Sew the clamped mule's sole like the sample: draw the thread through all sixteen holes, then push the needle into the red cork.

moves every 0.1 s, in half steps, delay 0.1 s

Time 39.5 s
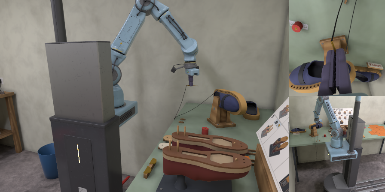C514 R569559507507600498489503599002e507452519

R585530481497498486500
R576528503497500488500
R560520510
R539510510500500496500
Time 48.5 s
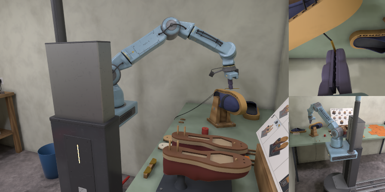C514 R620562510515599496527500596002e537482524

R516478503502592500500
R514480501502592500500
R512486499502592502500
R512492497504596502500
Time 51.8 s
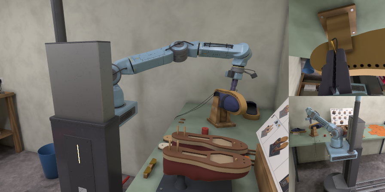C514 R620565506483599498513500401002e550511527

R484500497e495494524
R472502498500500502500e486482533
R466500498
R466502496500500502500
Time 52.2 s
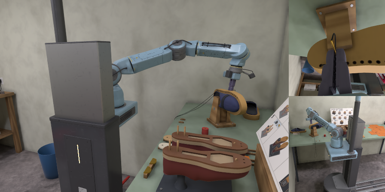C514 R616565506483599498513500401002e548509531

R476500497
R488500497
hold
R500500500500500502510
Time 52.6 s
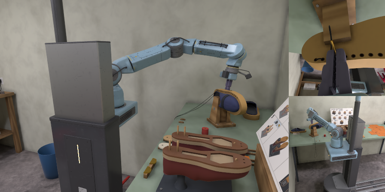C514 R612565505482598498513500401002e546505536

R500498500500500502506
R500500500500500500500
hold
R500498500
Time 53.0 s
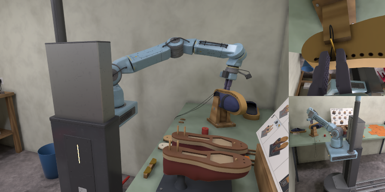C514 R612565505482598498513500401012e546505536

R504482498500500494500
R502466496501500488500
R478470493499498486500
R452486491497498488500
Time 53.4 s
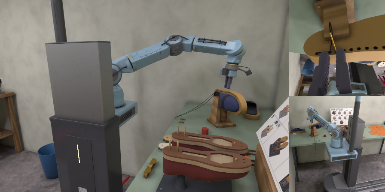C514 R611560504489599498513499401012e543500539

R438498492495500492500
R440508490494500496500
R464526494496500500500
R492536499
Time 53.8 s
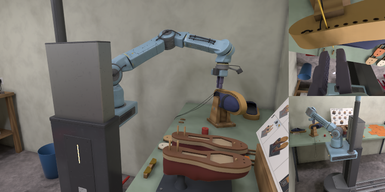C514 R600561502493600495513496401012e536494547

R506528500
hold
R500500500
hold
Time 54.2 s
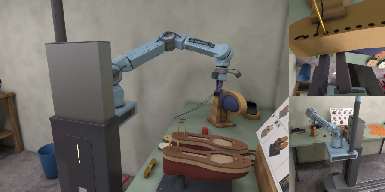C514 R600566502493600494513495401012e537496548

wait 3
R500500504
R500498506498500500488
hold
R500500502500500500500
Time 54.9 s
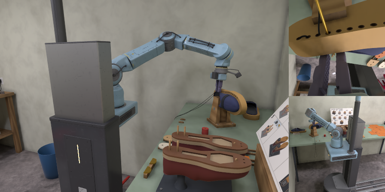C514 R600565503493600493513494401004e536496549

hold
hold
hold
R498500498
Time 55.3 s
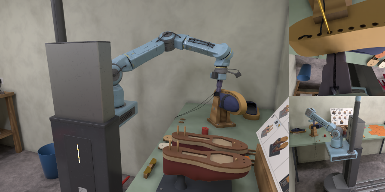C514 R600565503493600494513495401001e536496549

R486500497
R470500496
R454502495
R446504495
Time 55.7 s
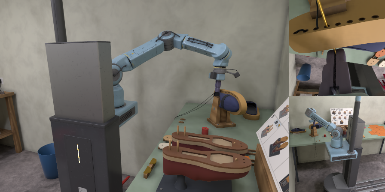C514 R597565503493600494513495401001e535495550

R458506495
R478508497
R492506498
R498502500500500500510
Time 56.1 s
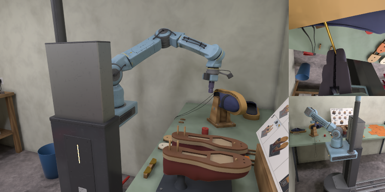C514 R588567502493600494513495401001e531491554

R500500502500500500506
hold
hold
R502498500
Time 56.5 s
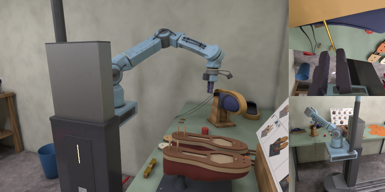C514 R588567502493600494513495401012e531491554

R512496499500500498500
R526492498500500496500
R542494503500500494500
R552498505501500492500
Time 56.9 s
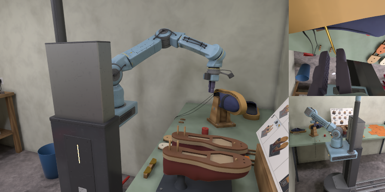C514 R592566502495600494513494401012e533492552

R544502507502500494500
R526502508502500496500
R512500505
hold
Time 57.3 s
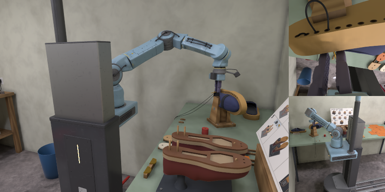C514 R600566503498600495513495401012e535495550

hold
hold
hold
hold
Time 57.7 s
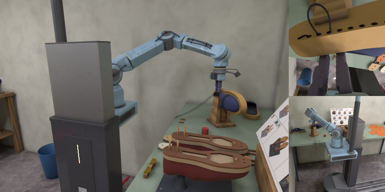C514 R600566503499600495513495401012e535495550

R500500500500500500488
hold
hold
hold
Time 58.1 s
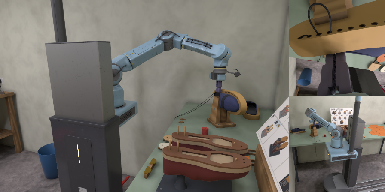C514 R600566503499600495513495401002e535495550

hold
R496498500498500506500
R490498497497500514500
R480498497497500518500
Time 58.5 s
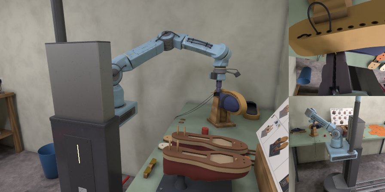C514 R599566503496600494513494401002e535495550

R466498496499500516500
R454494495499496508500
R440488492502490500500e471466520
R426484501504484494500
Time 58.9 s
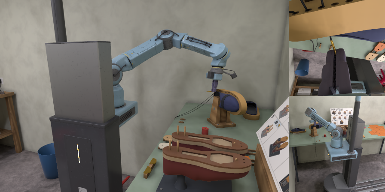C514 R589564502488599493517495402002e532491552

R409482520506480492500
R405484548504476494500
R405488574504474496500
R410490591504474496500
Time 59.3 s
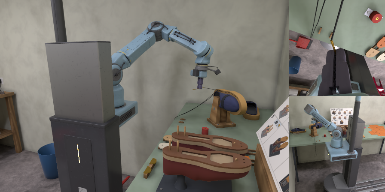C514 R572561509494600495531497405002e520481558

R412490597504474496500
R414490597504474496500
R414492599504474498500
R414492599504474498500
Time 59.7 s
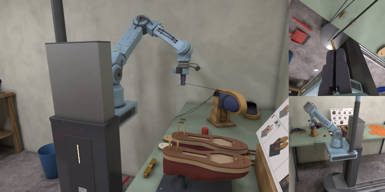C514 R551559532498600497551499414002e491468570

R416492597504474498500
R414492599504472498500
R414492601504474500500
R414490601502474500500
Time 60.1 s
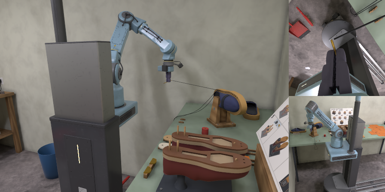C514 R533557552500600500567500425002e468462574

R414490601502472500500
R412492597500474502500
R410492593500474502500
R400492590502472500500
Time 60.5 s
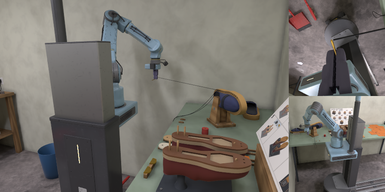C514 R517556569500600499578499438002e450461574

R395490582502472500500
R393490571500474502500
R388492565500474502500
R382492555502474500500
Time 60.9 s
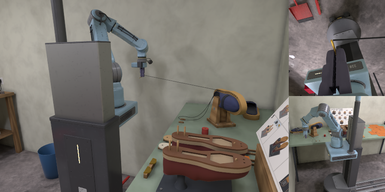C514 R494554586500600499589500455002e429461569

R377490546502472500500
R373490538500470502500
R372492528500470502500
R372492520500470502500
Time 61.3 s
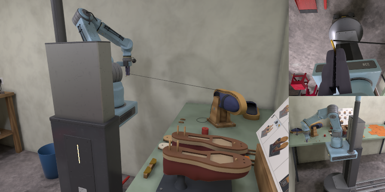C514 R465552595500600500597500476002e406461554

R369492516500466500500
R373492514502466500500
R371490512502464502500
R373490510500464502500
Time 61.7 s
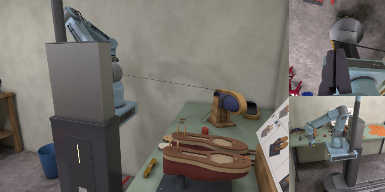C514 R441550597501600500600499498002e396462542

R369492512500464500500
R369492512500466500500
R371490510500468502500
R371492510500468502500
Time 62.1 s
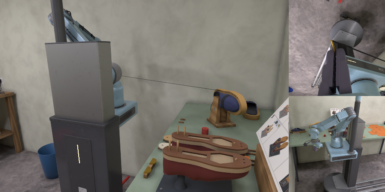C514 R413548599501600500597499524002e388463530

R371492510500470502500
R371492510500472500500
R369490510502474502500
R371492510502478502500
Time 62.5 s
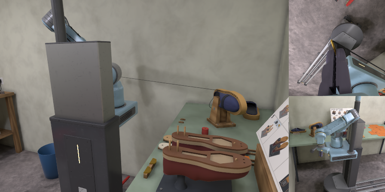C514 R385547601501600500590500545002e382468525

R377492510500480502500
R375492510500480502500
R371492510500480500500
R373492508500482500500
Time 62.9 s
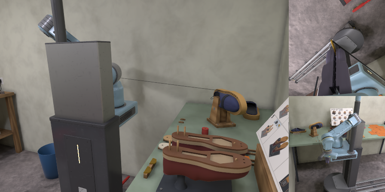C514 R354544603500600500581500559002e374477526

R377492508500484502500
R391492507502488502500
R405494506502490502500
R428496505500492502500
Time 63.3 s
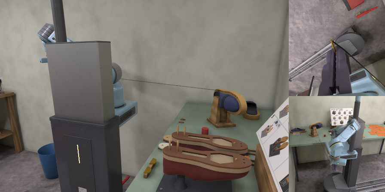C514 R332543605500600500575500566002e370484531

R450496505500494502500
R468496504
R488500501500498500500
hold
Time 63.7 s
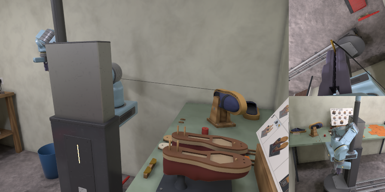C514 R323543605500600500573500568002e369491537

R498500500
hold
R502500500
R516500501502498500500
R536502498502496500500
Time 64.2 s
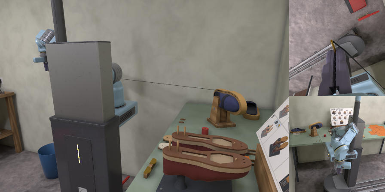C514 R324543605500600500572500569002e369490537

R560502496500494500500e510466469
R580504495500492500500e514458467
R601504494500492500500e524448465
R617504493500490500500
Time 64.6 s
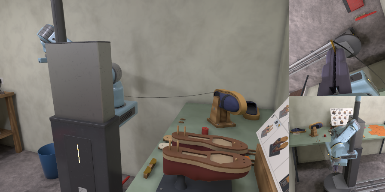C514 R335543605500600500569500572002e371484531

R625506492500490498500
R629508492500488498500
R629508492500488498500
R633506492500488500500
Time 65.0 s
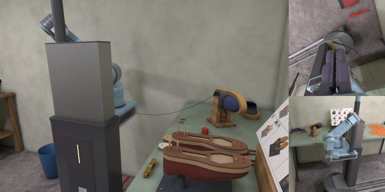C514 R361545603500600500563500577002e379471526

R627506492498490500500
R627506492498490498500
R629506494500488498500
R633506492500488498500e555464517
